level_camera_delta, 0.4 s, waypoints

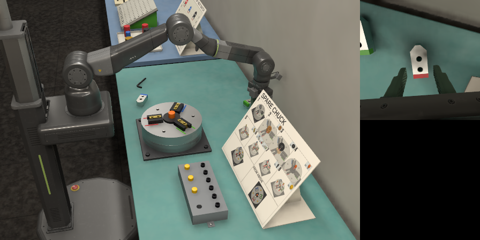R 337 980 1438, 0 100 0, 50 0 -86, 48. Base. Camera 1051, 0 59 81, 100 0 0

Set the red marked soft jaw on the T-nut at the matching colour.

R499548500500499500500
